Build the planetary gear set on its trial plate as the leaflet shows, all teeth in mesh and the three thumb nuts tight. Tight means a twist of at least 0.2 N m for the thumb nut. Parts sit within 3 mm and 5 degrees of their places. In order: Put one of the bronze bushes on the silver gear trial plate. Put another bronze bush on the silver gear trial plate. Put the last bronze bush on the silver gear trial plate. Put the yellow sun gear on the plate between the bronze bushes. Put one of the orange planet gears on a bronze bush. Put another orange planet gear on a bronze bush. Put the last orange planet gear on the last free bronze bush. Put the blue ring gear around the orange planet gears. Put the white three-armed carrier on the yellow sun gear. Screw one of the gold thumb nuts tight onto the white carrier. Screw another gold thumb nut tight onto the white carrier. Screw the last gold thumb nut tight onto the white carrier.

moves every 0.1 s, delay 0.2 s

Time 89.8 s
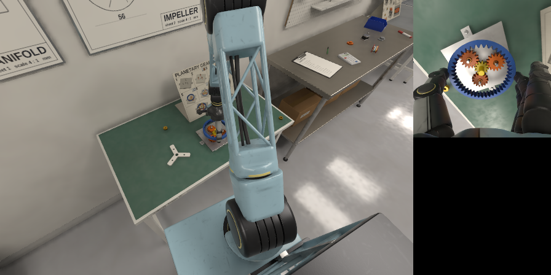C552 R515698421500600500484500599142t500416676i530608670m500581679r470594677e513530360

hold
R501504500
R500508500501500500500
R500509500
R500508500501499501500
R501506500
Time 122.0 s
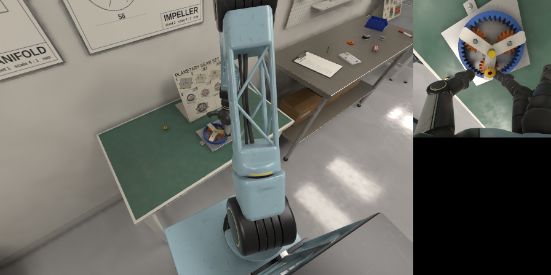C552 R528700417500600501491499600040t500472675i530625657m500535680r470625657e519530361

R481501502m500501500
R471498497m500503501
R469500504t500506499
R483501486t500509499
R502500461t500509498
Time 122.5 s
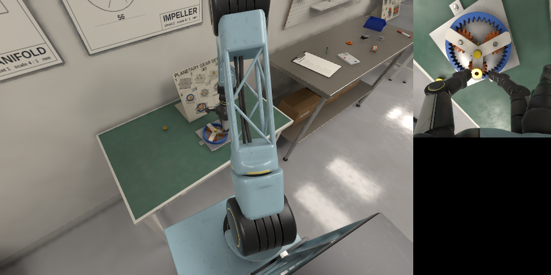C552 R523700425500600500491500600037t500465677i530625657m500525677r470625657e516533365

R514498469t500503499
R520499496t500499500
R526501504
R527500498m500492498
R516499516m500488497
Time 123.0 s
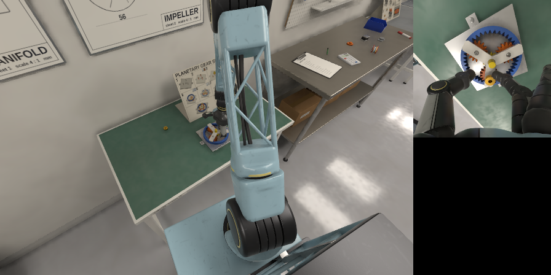C552 R523700417500600501490499600037t500473675i530625657m500533680r470625657e517530360

R502501539m500487497
R489502530m500495499
R480500502m500501501
R471498497m500503501
R470500506t500506499
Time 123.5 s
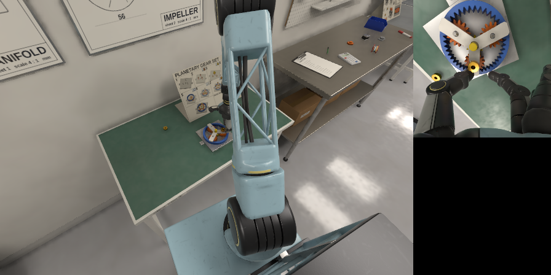C553 R529701426501600499491501600032t500469676i530625657m500523677r470625657e519534364

R484501499t500509498
R501499484t500510498
R506498482t500507498
Rt500501500
Rt500498500
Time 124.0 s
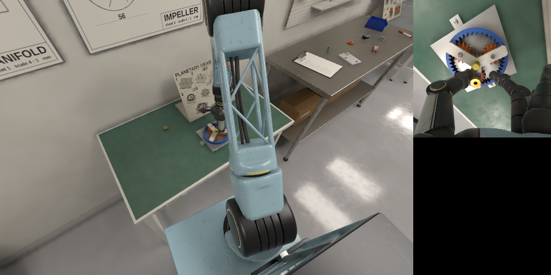C553 R520701424501600500491500600032t500470676i530625657m500526678r470625657e514532362

hold
hold
hold
R500500486
R501500476
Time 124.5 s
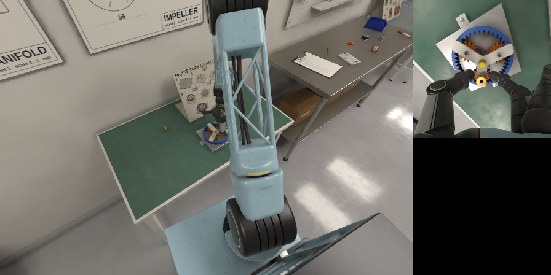C552 R521700421500600500491500600031t500472675i530625657m500526678r470625657e515531362

R508499487
R517500504e507502504
R525501503m500494499e511502504
R527500498m500491498e513500502
R516499517m500487497
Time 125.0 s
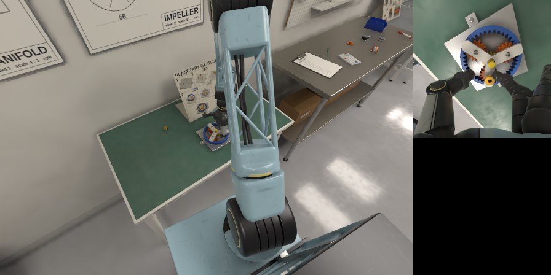C552 R523700417500600501490499600039t500471675i530625657m500534679r470625657e517530360

R503500539m500486497
R489501529m500495499
R480501502m500501500
R471499497m500503501
R469500504t500505500m500503501
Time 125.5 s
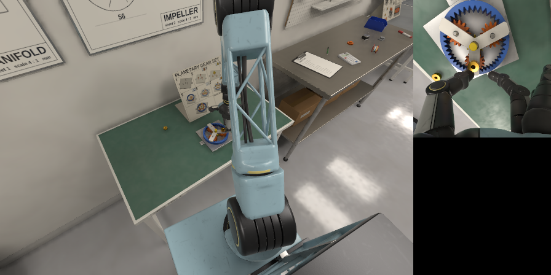C553 R529701426501600499491501600031t500469676i530625657m500523677r470625657e519534364

R483500486t500509499
R502499462t500509499
R514498470t500504499
R519500496t500500499
R525502503t500499500
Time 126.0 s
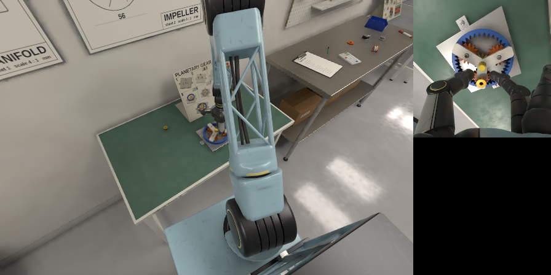C553 R520700418501600500491500600031t500472676i530625657m500526678r470625657e514531361

R528500497m500492498
R517499516m500489497
R502500539t500499500m500487497
R488501530m500496499
R480501502m500501501
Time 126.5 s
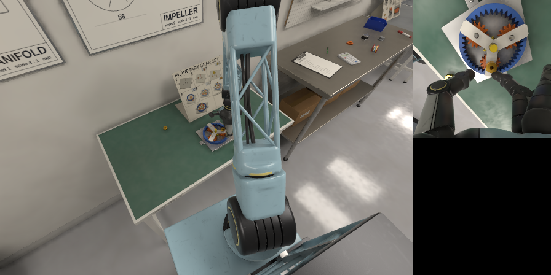C552 R530700417500600501491499600036t500472676i530625657m500532679r470625657e520531362

R472499497
R470500504t500506499
R483500486t500509498
R501499462t500510498m500501500
R514498470t500504499
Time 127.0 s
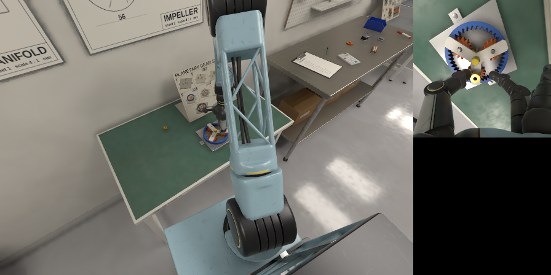C552 R521701426501600500491500600037t500465677i530625657m500526678r470625657e515533364

R520500496t500500501
R526502503t500498501
R527500497m500492498
R516499516t500499500m500489498
R501500540m500488497
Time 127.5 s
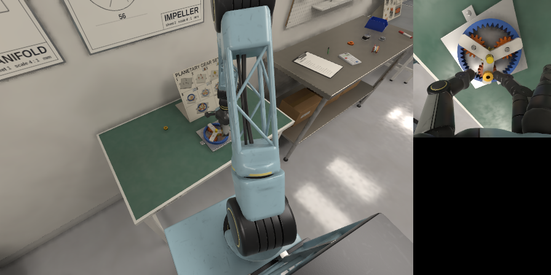C553 R526701417500600501491499600040t500472676i530625657m500535680r470625657e519530360

R489501530m500496499
R480500502m500501500
R471499497t500503499
R469500506t500506499m500502501
R484500499t500509498e488499496
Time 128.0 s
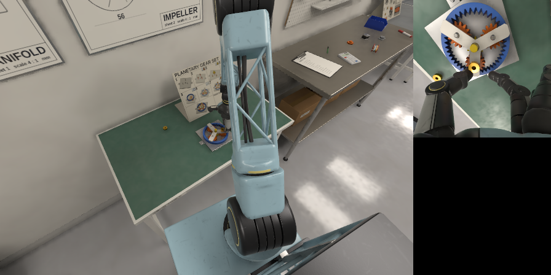C552 R527700426500600499491501600034t500467677i530625657m500524677r470625657e518533365

R502499484500500500500t500510498e499493492
R509499482500493501500t500507498e509493494
R508500493500485501500t500502500e513496499
R507501500500479500500t500499500e515498502
R508501501500477500500t500497501
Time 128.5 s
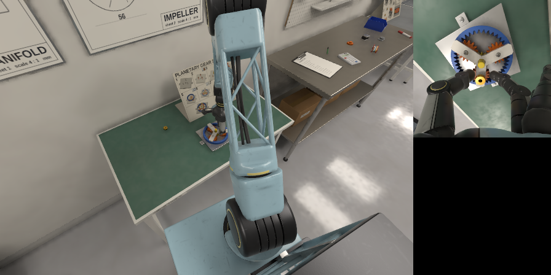C552 R521700422501600500490500599031t500472676i530625657m500526678r470625657e515532363

R507500500500480500500
R505500500500485500500
R502500500500492500500
hold
hold
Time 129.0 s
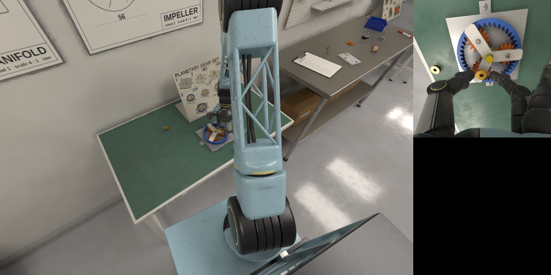C552 R525701422500600500453500588032t500472676i530625657m500526678r470625657e522531363

hold
R497500499500508500500
R495500499500516500500
R493499499500521500500
R492499499500523500500
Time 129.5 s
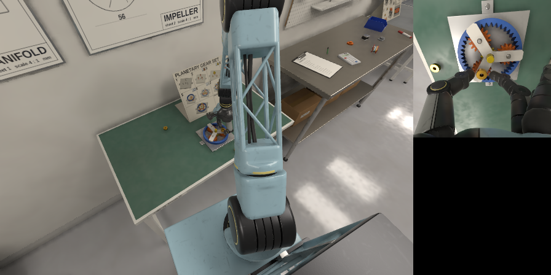C552 R525701422500600500455500589032t500471676i530625657m500526678r470625657e522531363

R493499499500520500500
R495500497500515500500
R497500487500508500500
R500500478
R508499489
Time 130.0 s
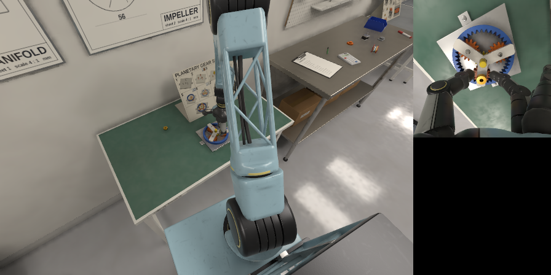C552 R521701421500600500489500599032t500471676i530625657m500526678r470625657e516531362

R517500504
R525501503m500494498
R527500497m500490498
R516499516m500487497
R502500540m500486497
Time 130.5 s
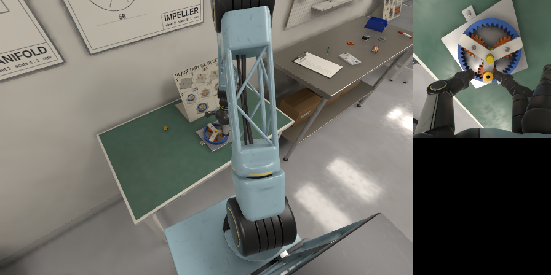C553 R526701417500600500491500600041t500471676i530625657m500535680r470625657e519530360

R489501530m500496499
R480501502m500502501
R472498497t500503499
R470500504t500506499m500503501
R484501486t500509498
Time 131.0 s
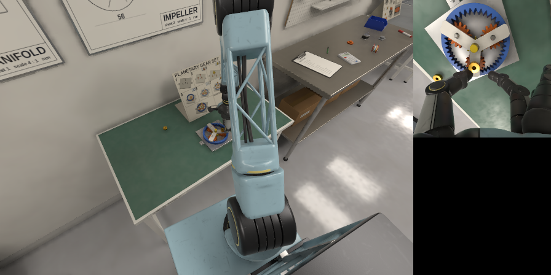C552 R527701425500600499491501600034t500466677i530625657m500523677r470625657e518533365

R502499462t500510498
R514498470t500504499
R519499496t500499500
R525502503
R528500498m500492498
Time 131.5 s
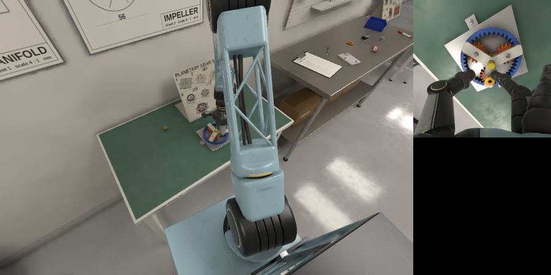C552 R521700417500600501491499600035t500473675i530625657m500531679r470625657e516530361

R517499516m500489497
R502500539m500488497
R489502530m500496499
R480501502m500501500
R471498497t500503500m500503501e479500495
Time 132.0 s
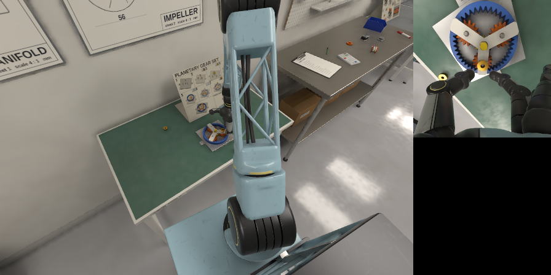C552 R530700425500600500492500600030t500471676i530625657m500525677r470625657e521532364

R468499505t500505499
R483500499t500509499
R502500484500499500500t500510498
R509499483500493500500
R507500493500485500500t500501499
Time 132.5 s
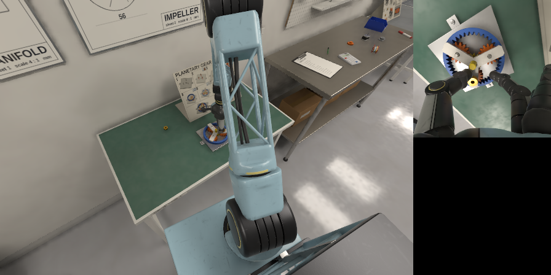C553 R520701425500600500491500600034t500469677i530625657m500526678r470625657e514533363

R507501500500479500500t500498500
R509501500500477500500
R507500500500480500500
R504500501500485500500
hold
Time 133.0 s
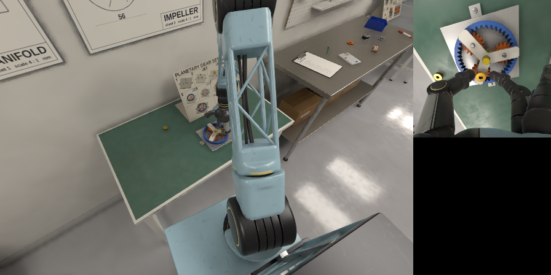C552 R523701421501600500468500595031t500473675i530625657m500526678r470625657e520531363

R501500500500498501500
hold
R501500500500500500500
Rt500501500m500498500
Rt500504500m500495500
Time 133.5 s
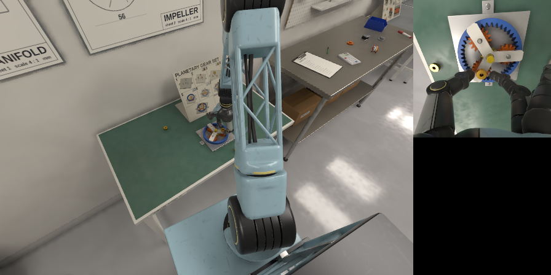C552 R525701422500600500452500587031t500472676i530625657m500526678r470625657e523531363

hold
Rt500504500m500495500
Rt500504500m500495500
Rt500499500m500495500
Rt500505498i500499501m500492497r500499501
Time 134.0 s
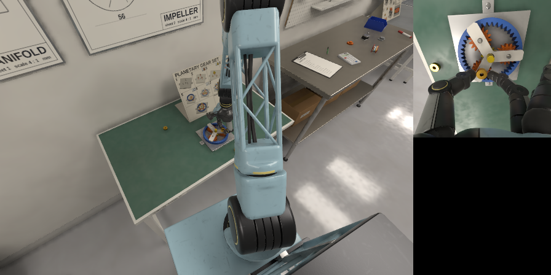C552 R525701422500600500452500588024t500475676i530625657m500522678r470625657e523531363

Rt500517494i500495504m500475489r500494505
Rt500528488i500493506m500461478r500493506
Rt500530486i500493506m500458475r500492506
R499499499500502500500t500530486i500492506m500457475r500492506
R499499500500510500500i500492506r500492506
R499499500500519500500i500492506r500492505
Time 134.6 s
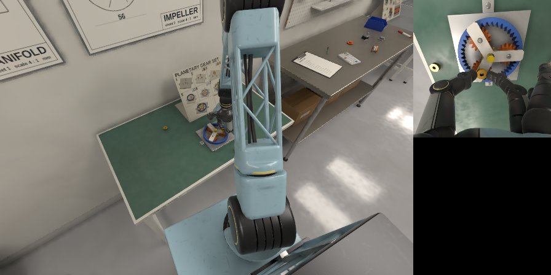C552 R525701422500600500452500588018t500477675i530619662m500519677r470618662e523531363

R499499500500529500500i500492505r500492505
R500499500500537500500i500492505r500492505
R499499500500541500500r500492505
R499499500500542500500i500494503r500492505
R500500500500541500500
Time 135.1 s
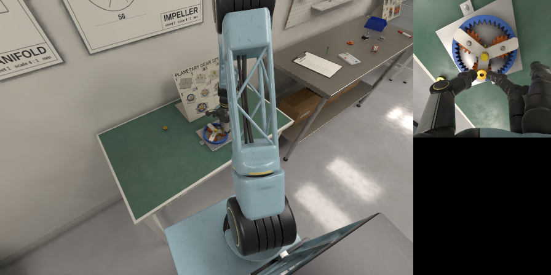C552 R525701422500600500490500599018t500478675i530606671m500519677r470606671e518532363

R500500500500537500500i500495502r500496502
R502500500499529499500t500526488i500495502m500460478
R501500500499520500500t500529486i500495502m500457475
R502500499500511500500i500496502r500499500
Rm500457475r500499500
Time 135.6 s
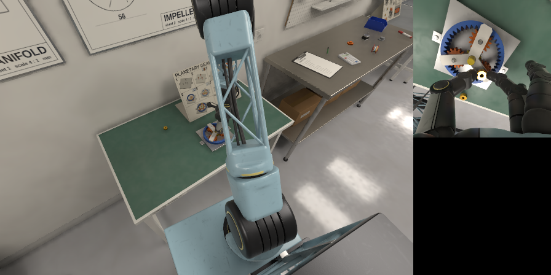C552 R525701422500600500551500586017t500478675i530599674m500519677r470598676e508533362

R503500498t500528487r500498500
hold
Rt500521491m500466483
Rt500507498m500488496r500501500
Rt500499500m500500501
Rm500501500
Rt500500499
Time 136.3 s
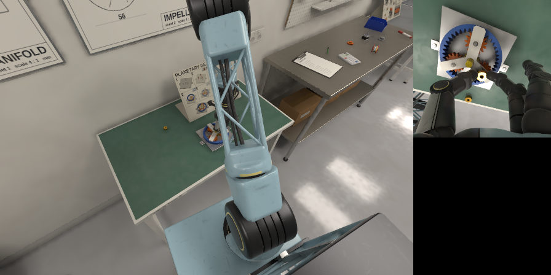C552 R525701422500600500563500578017t500478675i530594677m500519678r470595676e507534362

Rt500500499m500500499
Rt500498499m500502499
Rt500494500i500510495m500507499r500510495
Rt500493501i500517491m500507500r500517491
Ri500517490r500517490
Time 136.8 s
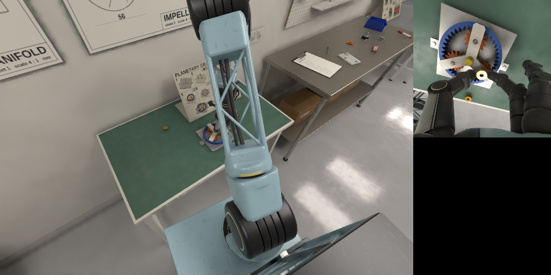C552 R525701422500600500563500578024t500474675i530595676m500522678r470596676e507534362

Rt500498501i500516489m500502501r500515490
Ri500514489r500511491
Rt500501500i500511491r500510492
hold
Ri500504497
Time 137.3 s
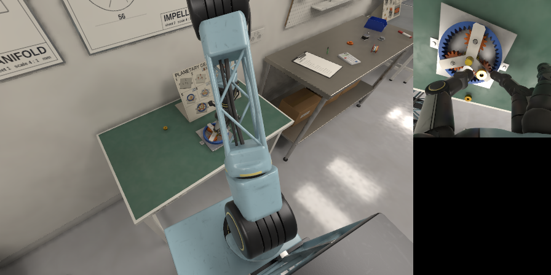C552 R525701422500600500562500578036t500469676i530619661m500528678r470619662e507534362

Rt500501500m500498500r500503497
Rt500505500m500495500
Rm500495500
Rt500504500m500495500
Rt500504500m500495500
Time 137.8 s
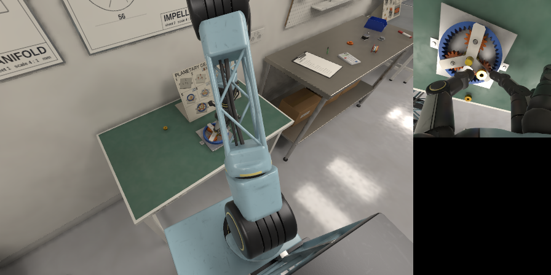C552 R525701422500600500562500578030t500472676i530625657m500526678r470622660e507534362

Rt500504500m500495500
Rt500504500m500495500
Rt500504499i500499501m500492497
Rt500516494i500495504m500475489r500500499
Rt500526488i500493506m500460478r500496503
R500500500500501500500t500530485i500493506m500457474r500493505
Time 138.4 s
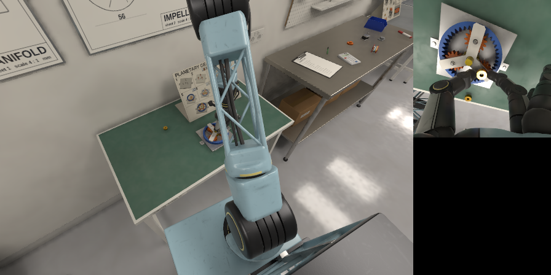C552 R525701422500600500562500578021t500476676i530625657m500520678r470621660e507534362

R500499500500506500500t500530486i500492506m500456475r500494504
R500499500500510500500i500492506r500497502
R500499500500508500500i500492506r500499500
Ri500492505
Ri500492505
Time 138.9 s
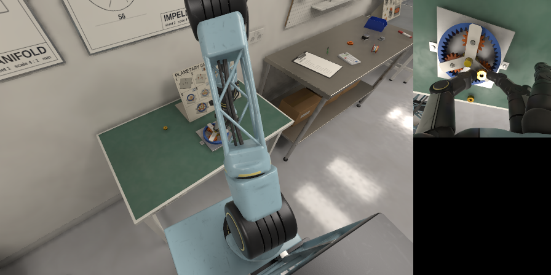C552 R525701422500600500569500572018t500477675i530613667m500518677r470606671e506534362

hold
R501499499500501500500i500494504r500505497
R501499499500505500500
R501499499500507500500
R500499500500506500500i500500499
